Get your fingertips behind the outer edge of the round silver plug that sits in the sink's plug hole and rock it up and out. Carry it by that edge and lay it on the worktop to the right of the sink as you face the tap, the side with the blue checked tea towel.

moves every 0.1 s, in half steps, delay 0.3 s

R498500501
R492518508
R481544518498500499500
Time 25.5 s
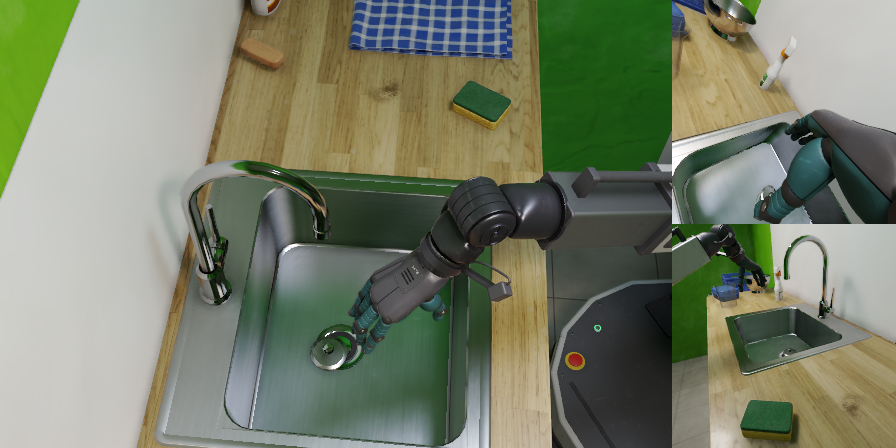C556 R511771387500600500409500459093t515490622i521603619m504605623r487605619l472601598e557731409

R472564528
R466578534498500499500
R463586538498500499500
R463586538498500499500
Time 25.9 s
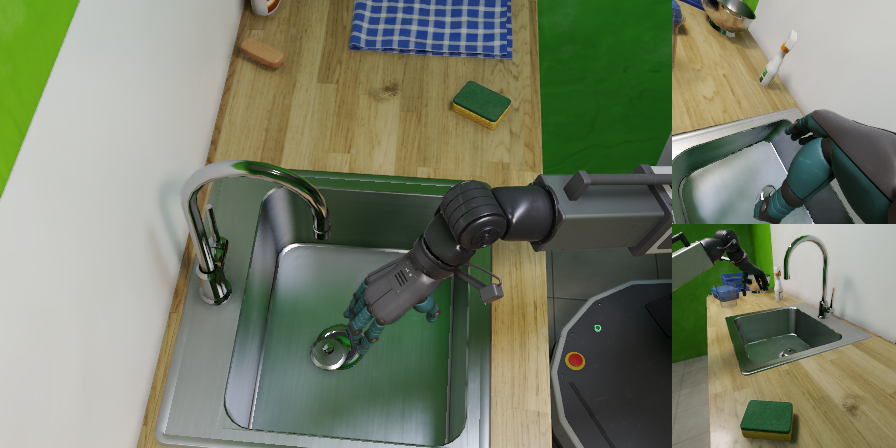C556 R508780390501600499409500459093t515490622i521603619m504605623r487605619l472601598e554738412

R463584538498500499500
R463586538498500499500
R463586538498500501500
R465584538498500501500
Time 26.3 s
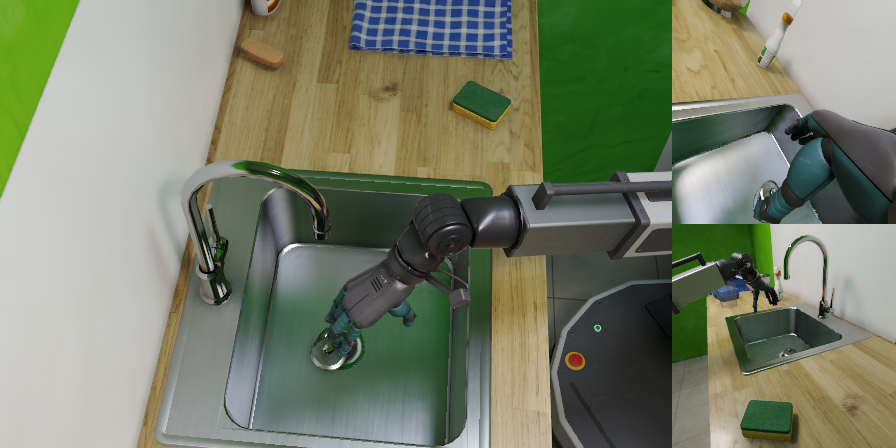C556 R500799399501600497409500459093t515490622i521603619m504605623r487605619l472601598e547754420

R465584538498500499500
R463586536
R463584536
R463584536
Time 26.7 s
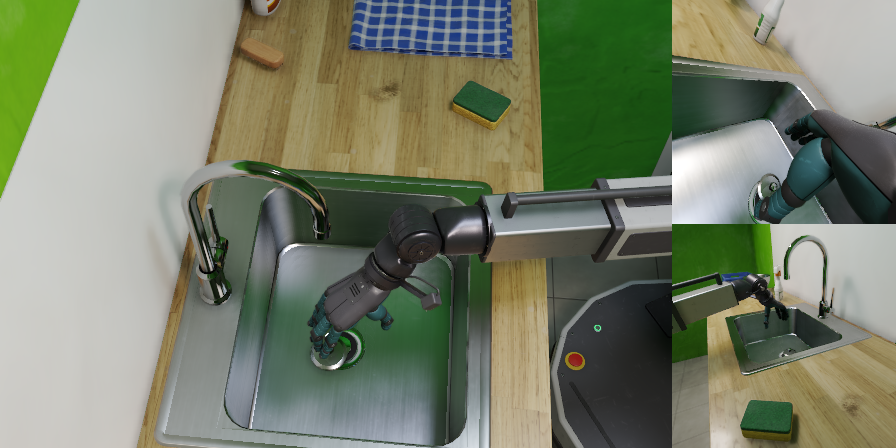C556 R492818407502600495409499459093t515490622i521603619m504605623r487605619l472601598e540770428

R469574531
R474562526
R483540518
hold
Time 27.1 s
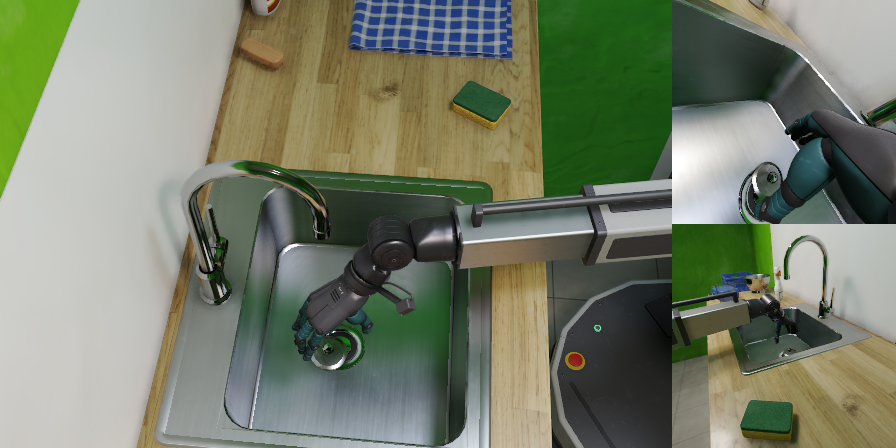C556 R485837415502600495409499459093t515490622i521603619m504605623r487605619l472602598e533786434

hold
R500498500
hold
R500506500t500502500i500498501m500498500r500498500l500499501
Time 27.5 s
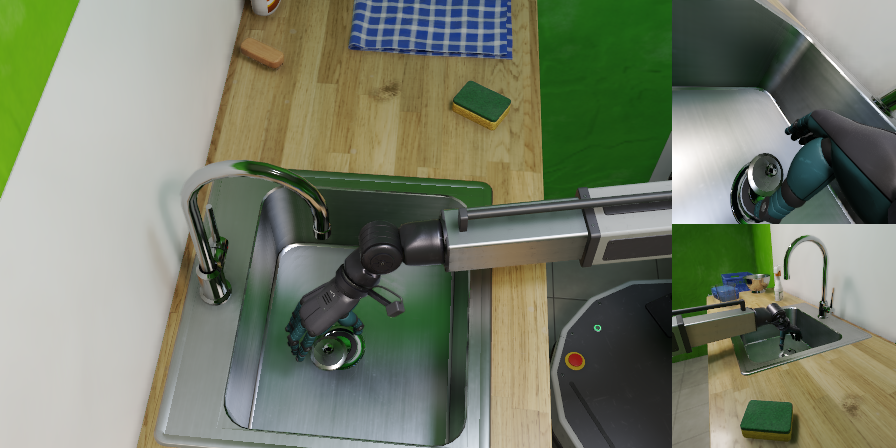C556 R482842417502600495409499459093t515490622i521603619m504605623r487605619l472601598e531790436

R498524499t500505500i500496501m500495500r500495500l500497502
R498540501i500496501m500495500
R498544501t500504500i500497501m500495500r500496500l500497502
R500538500t500504500i500499500m500495500r500496500l500497502
R500530500
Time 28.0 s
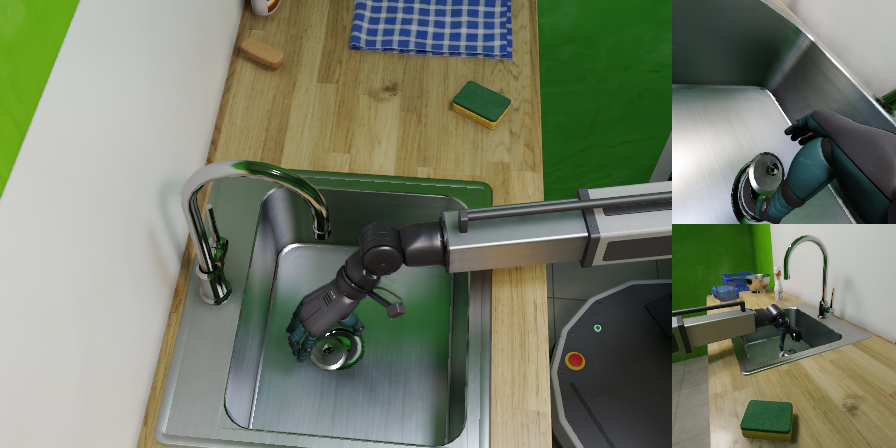C556 R482845417502600495409499459093t515494622i521600620m504602623r488602620l472600600e530794436

R500524500i500497501m500498500
R498518499t500504500i500498500m500499500
R500514500t500512501i500495501m500496500
Rt500501500i500499500m499500500
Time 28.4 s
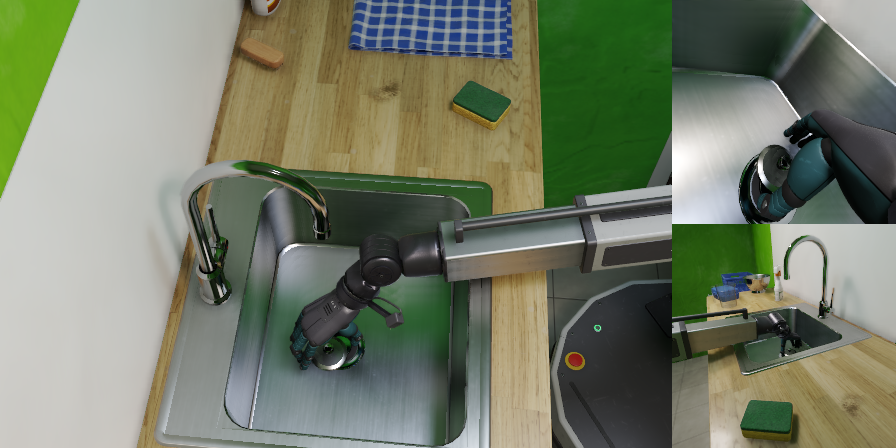C556 R482853417502600495409499459085t515498622i521599621m504597623r488597620l472596601e530800436

R498514499m500499500
R498514499498500501500
hold
hold
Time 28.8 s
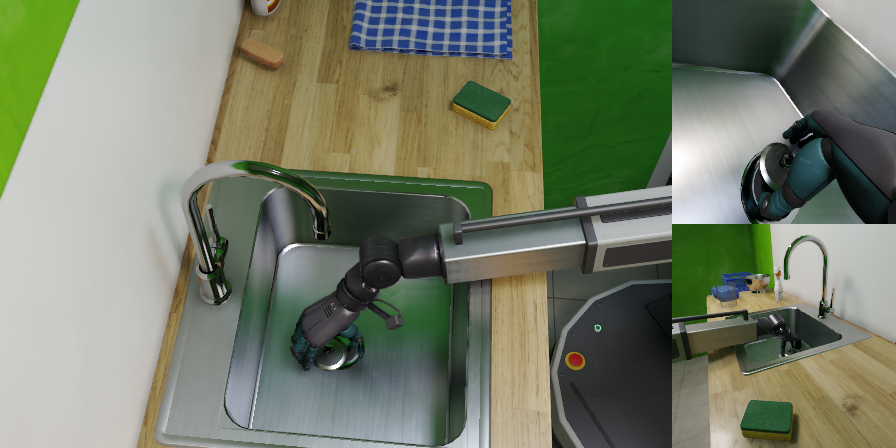C556 R483853417502600495409500459082t515499622i521595622m504597623r488597620l472596601e530800436

R500502500t500502501i500487502m500497501r500499500l500498501
R502494501t500506500i500484502m500493500r500495500l501496502
R502492501t500509500i500483501m500490500r500492500l501493503
Rt500511500i500488500m500489500r500490500l501492503
R500496500t500510500i500496500m500489500r500489500l500491503
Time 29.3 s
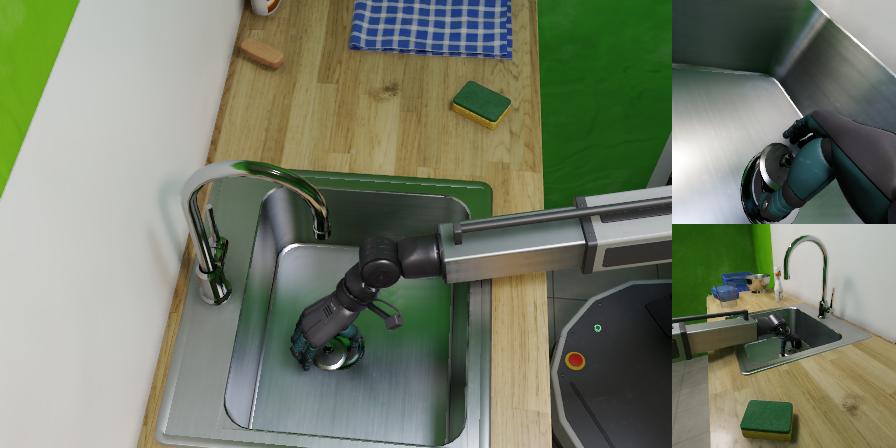C556 R482853417502600495409500459078t515499622i521589622m504595623r488596620l472595602e530800436

Rt500503500m500489500r500489500l500490503
Rt500502500i500497500m500499500r500489500l500491502
Rt501506500i500493500m500499500r500492500l500493501
Rt501509499i500492499m500498499
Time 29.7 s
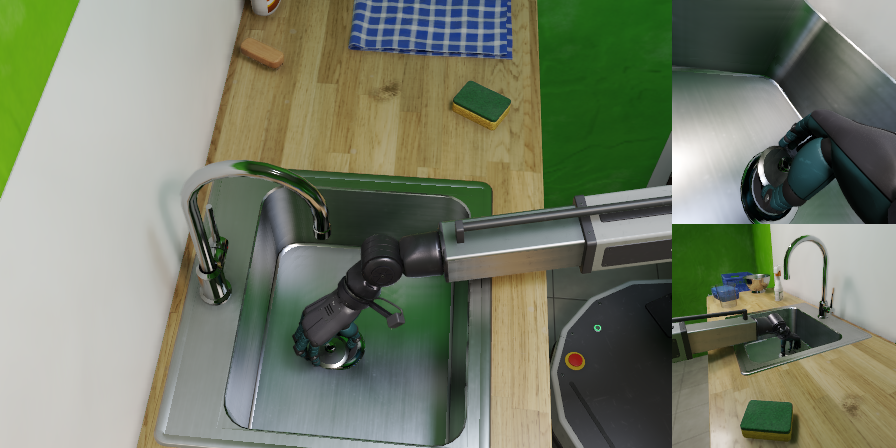C556 R483852417501600494409499459055t515509622i521577623m504581623r488584620l472585606e531799436

Rt501511499i500493499m500495499
Rt500511498m500494499
Rt500510499i500493500m500494500r500494500l500495501
R498500499t500511498i500494499r500493500l500494501
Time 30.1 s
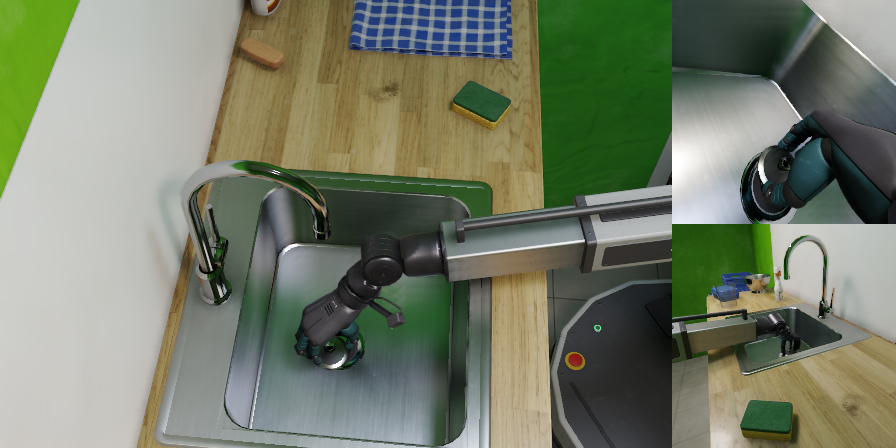C556 R483852417501600494409499459049t515512622i521572623m504580623r488575620l472576607e531799436

Rt500512498i500495499m500493499
R498500499t500512497i500497499
Rt501513497m500491498
R500498500t501514497i499498500
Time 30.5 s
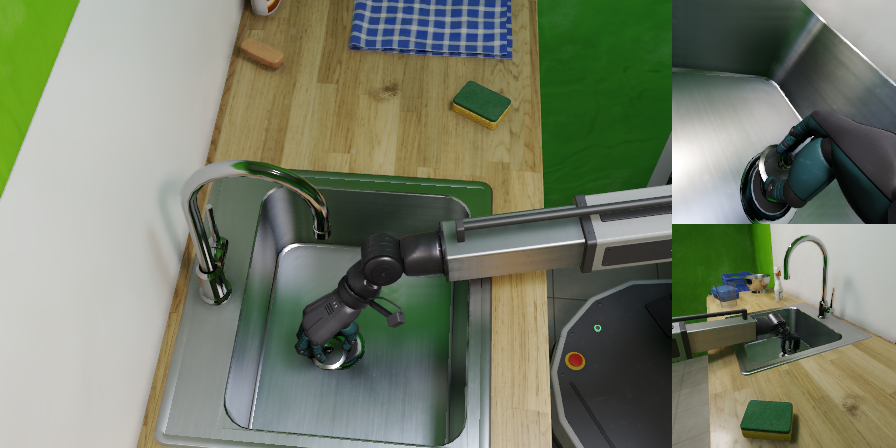C556 R483852417501600494409499459039t516517622i521563622m504580623r488569620l472571608e531799436

R500494500t501514497i499498500
R498490499503500495500t501515497i500497499m501489498
R496488499505500489500t501517496i500497499
R493486496507500483500t501515496
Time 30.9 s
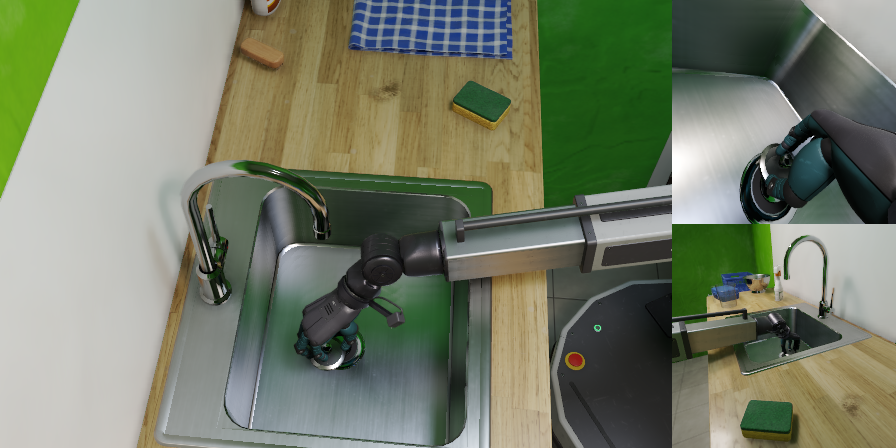C556 R483851417501600494409499459037t516519621i521561621m503581623r488567620l472570608e531798436

R492480498510500480500t500513497i500499500m501489498
R492474498509500482500t500511498i500500501m501490498
R495470497506500487500t500510498
R498464499t500509498i500501500
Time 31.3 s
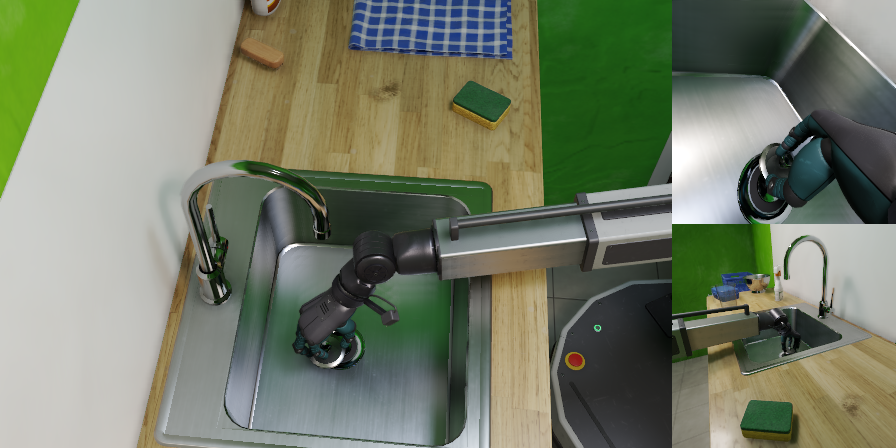C556 R482848417511599499409510459037t516519621i521560621m504582624r488567620l472570608e524793434

R502462501499500502500t500505499i500502500m500491499
R502474501499500504500t500502500i500504500m500492499
Rt500501500m500493499
hold
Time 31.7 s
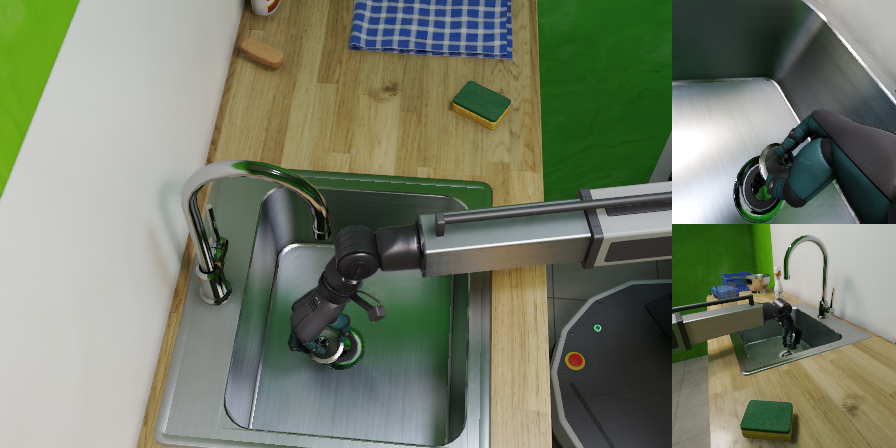C556 R482841417518598502410518460037t516519621i521561622m504582624r488567620l472570608e522785433

Rt500504499
R499496504t500509499i500498500m500494499
R503478526499504502500t500510498i500497499m500493498
R509458550499510504500t500511497i500497499
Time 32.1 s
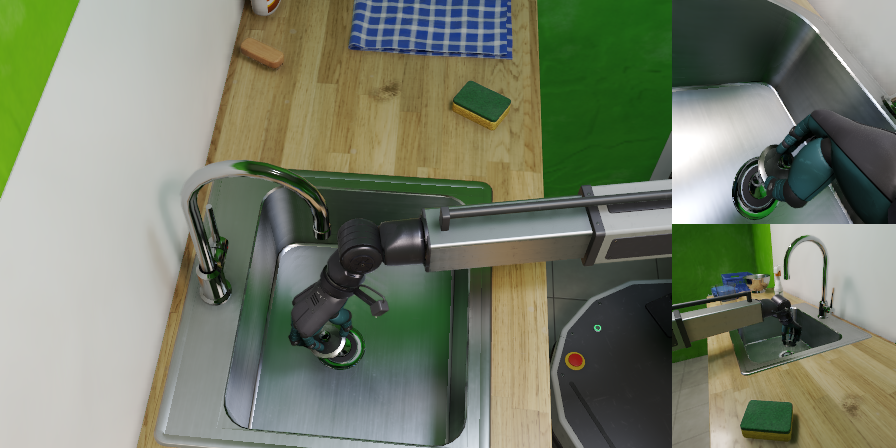C556 R482839417517599502410516460040t516517622i521564622m504579623r488567620l472570608e522785433

R513444566499512504500t500507499i500499500m501493499
R515436574499514504500t500502500i500503501m501494499
R517434577499516504500t500506499i500501501m501492499
R516432581501516504500t500508499
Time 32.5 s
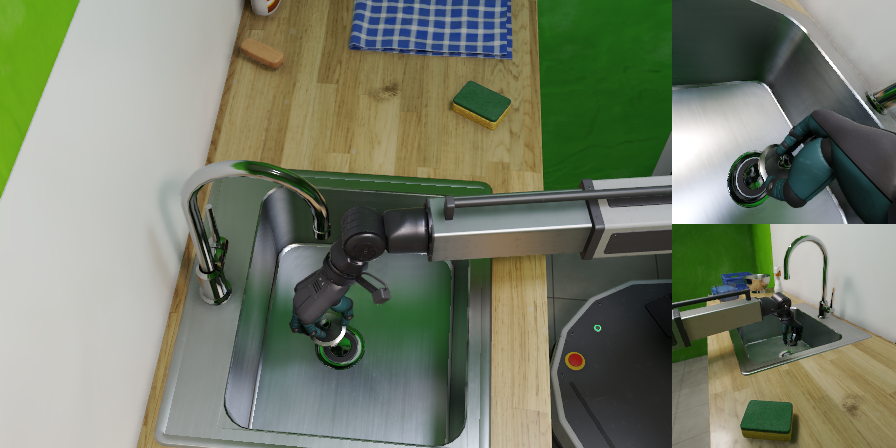C556 R483832424515599500408514464038t516518621i521561621m503581623r488567620l472570608e526778440

R515432583501514504500t500509498i500498499
R516436585499514504500i500499499
R520440588499516504500t500506499i500501500m500493499
R521446591501516504500t500505499
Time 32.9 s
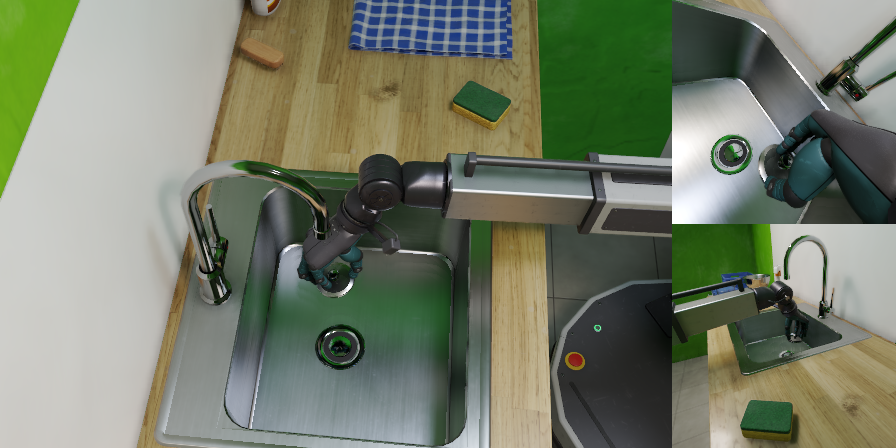C556 R487817442511599498404510475039t516517622i521563622m504580624r488567620l472570608e533766454

R522454595501514504500t500507499m500493498
R524462597501514504500
R525470600501516504500t500506499
R524478602499516504500
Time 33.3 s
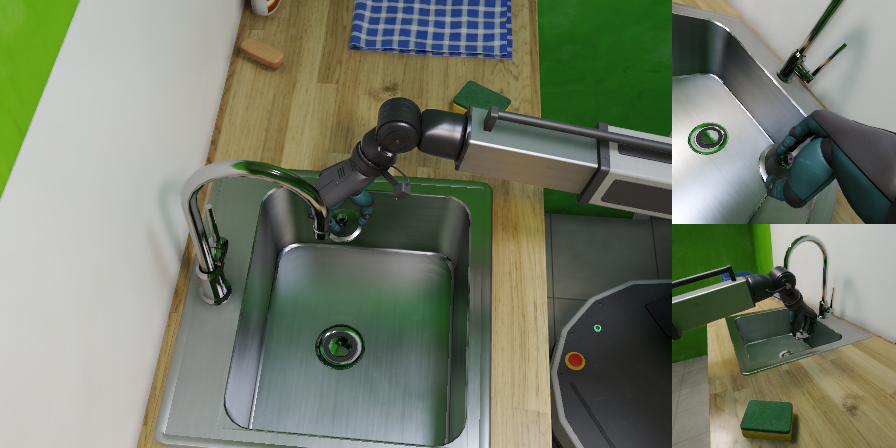C556 R491804462507600496401507486039t516517622i521563622m504580624r488567620l472570608e540756469

R527488600499514504500
R529494601501514504500t500508499i500499500
R528500603501516504500t500506499
R527504600501514504500t500505499i500501500m500494499
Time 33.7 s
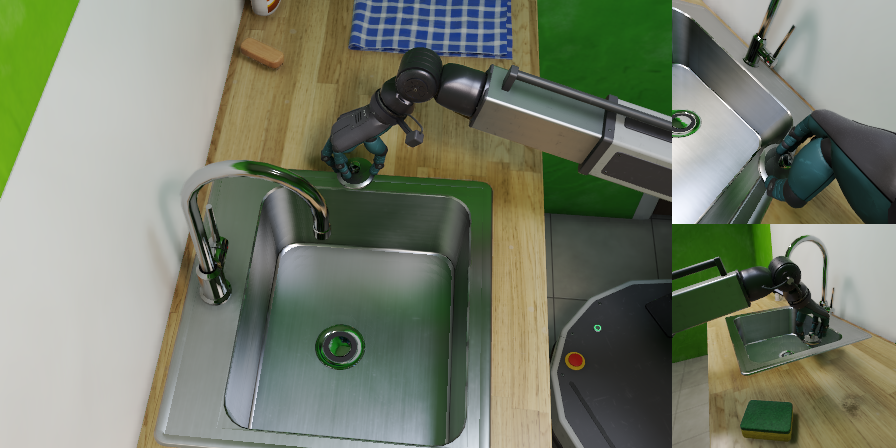C556 R497798485503600495400503498039t516517622i521563622m504580623r488567620l472570608e548753486

R525508592501510502500t500503499i500502500
R522514579t500504499
R515528558500502500500t500507499i500499500
R510540540t500512498i500496499m501492499
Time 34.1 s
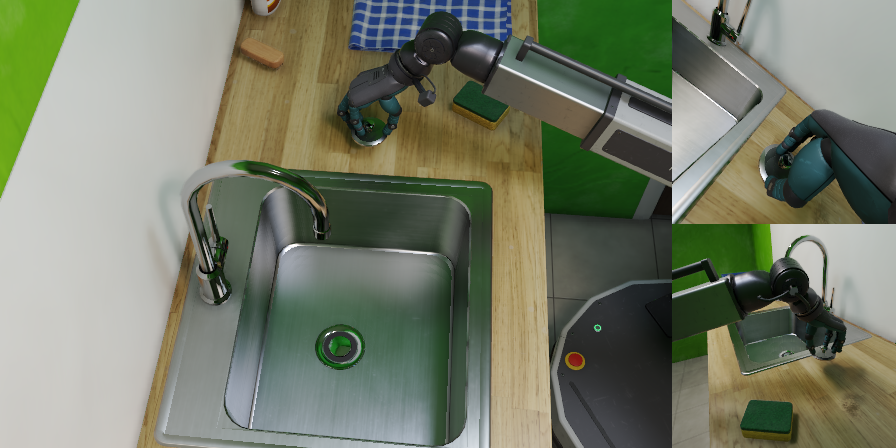C556 R504799508499600494400499508039t516517622i521563622m504580623r488567620l472570608e555754503

R504540522t501514498i500495499
R502534509t500513497i500497499
R499522502t500505499i500502501m500493499
R499514498t500503499i500503500
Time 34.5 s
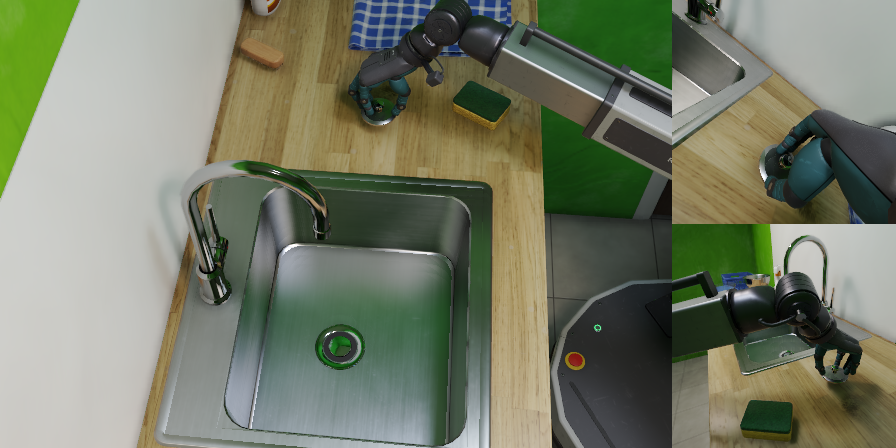C556 R507805520499600494401499510038t516518622i521562622m504580624r488567620l472570608e557761511

R499508498i500503500
Ri500502500
Rt500506499i500499500m500493499
Rt501513497i500496499m500491498
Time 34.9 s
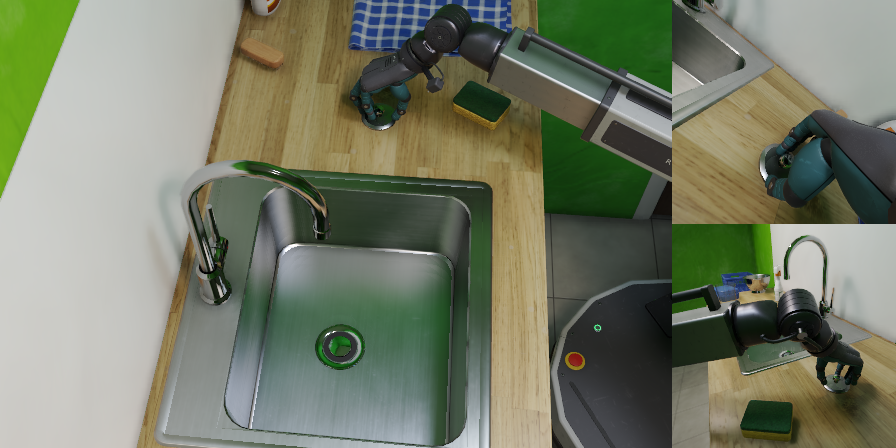C556 R507809520498600494401499510039t516518622i521563622m504580624r488567620l472570608e558763512

Rt501516497i500494499m500490498r500501500l500502500
R499502498t500508500i500505501m500496499r500508501l500505499
R499498498t500493501i500524502m500508500r500517502l499517497
R499496498t499480501i500533500m500515500r500523500l499523494
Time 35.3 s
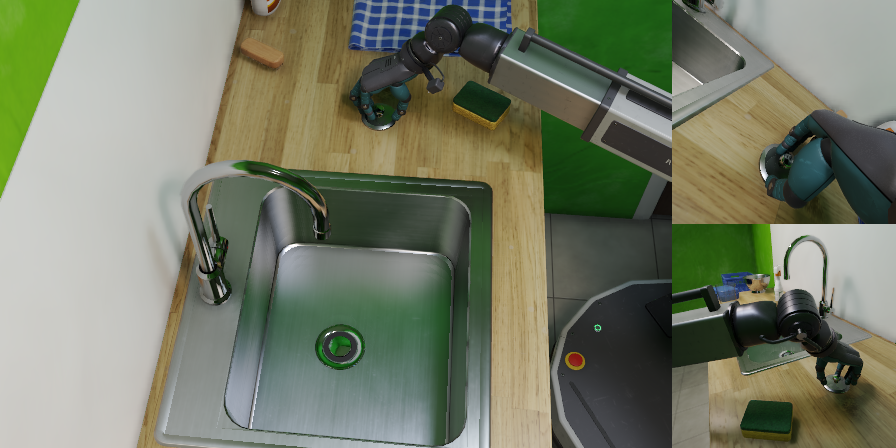C556 R507809520498600495401498510038t516518621i521561621m504581623r488567620l472570608e558763512

R499494498t500480500i500528499m500517500r500518500l500518494
R498492499t500486499m500510499r500515498l501511496
R498488499
R499474498l500501500
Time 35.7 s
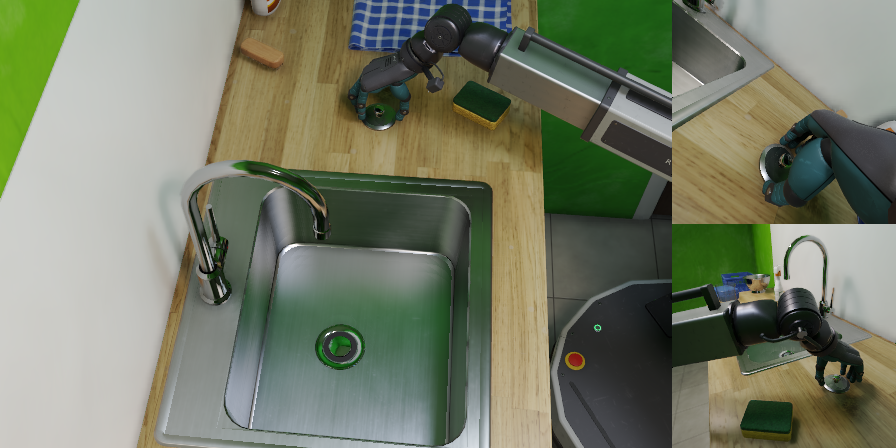C556 R507809520499600494401499510075t515503623i521591622m504594623r488590621l471592603e558762511

R499458498l500501500
R499438498
R501426498
R499430498
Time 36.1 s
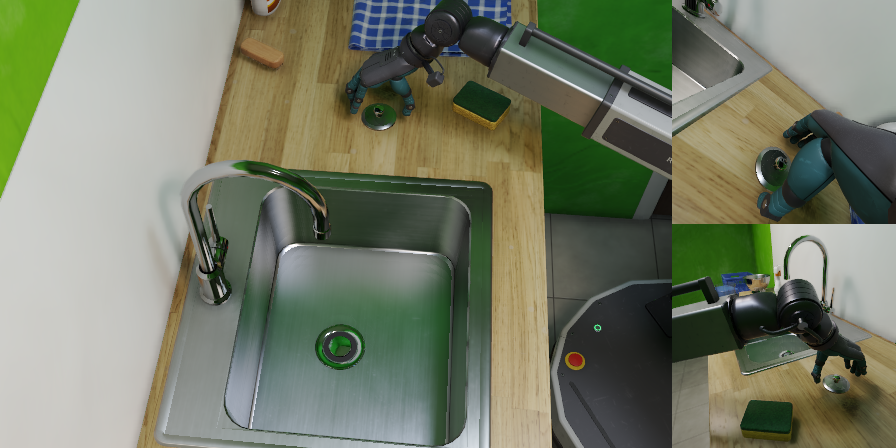C556 R507803520499600494401499510084t515498622i521597621m504598622r488598619l472596601e557757512

R498444499
R498468499
hold
hold
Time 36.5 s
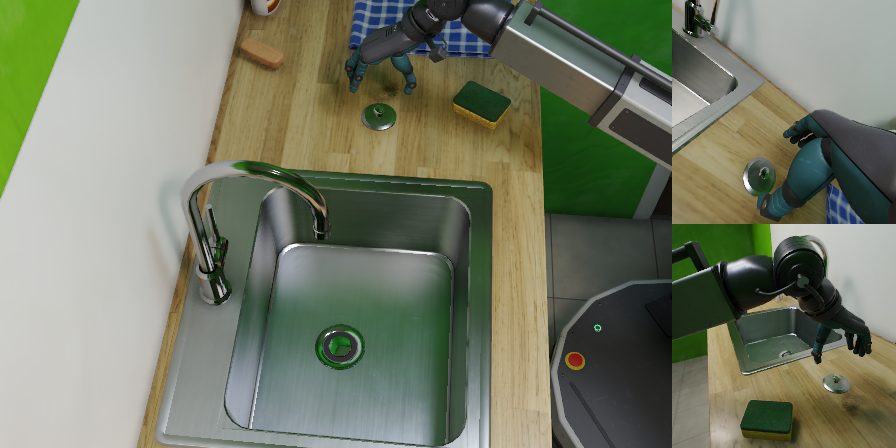C556 R507788520499600494401499510084t515498622i521597621m504598622r488598619l472597601e557745512

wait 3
R499500498
hold
R497500497
hold
R499500498
hold
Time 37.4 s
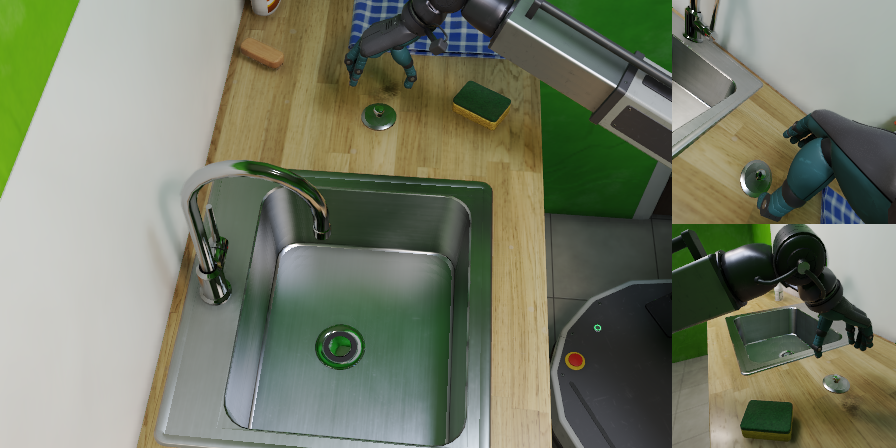C556 R507787520499600494401499510084t515498622i521597621m504598622r488598619l472597601e557744512

hold
hold
hold
hold
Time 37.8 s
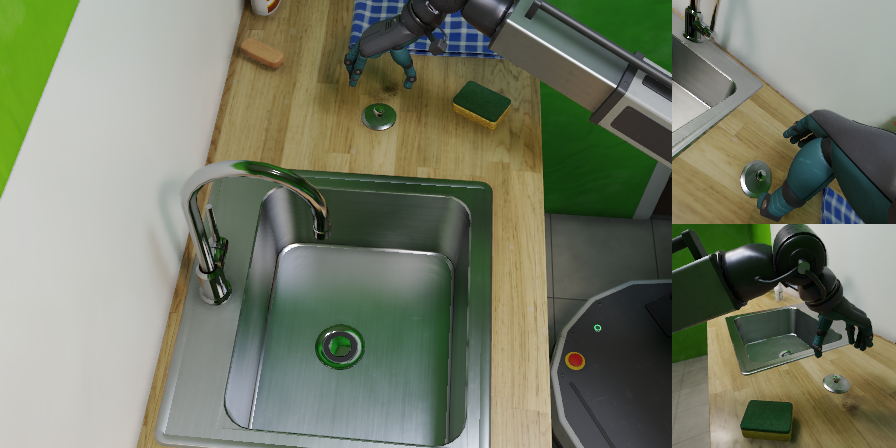C556 R507787520499600494401499510084t515498622i521597621m504598622r488598619l472597601e557744512

hold
hold
hold
hold
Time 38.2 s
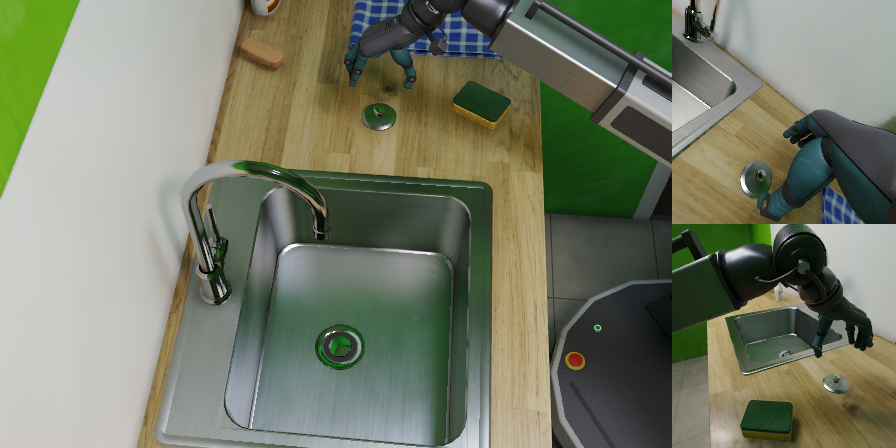C556 R507787520499600494401499510084t515498622i521597621m504598622r488598619l472597601e557744512

done
